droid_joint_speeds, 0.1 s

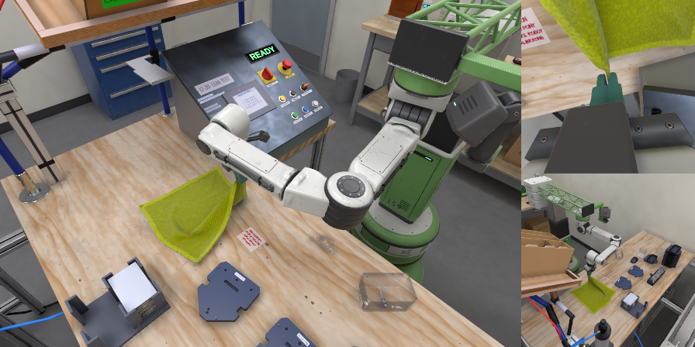R joints -14 88 85 94 -97 -94 -76, 697 -281 1033, -15 -4 -99, -8 -99 6, 4. Torso joints 427. Camera 1117 239 1701, -50 -52 -70, -73 69 1

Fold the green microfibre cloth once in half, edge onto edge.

[0.78, -0.11, 0.04, -0.93, -0.16, -0.14, 0.11, 1.00, 0.014]
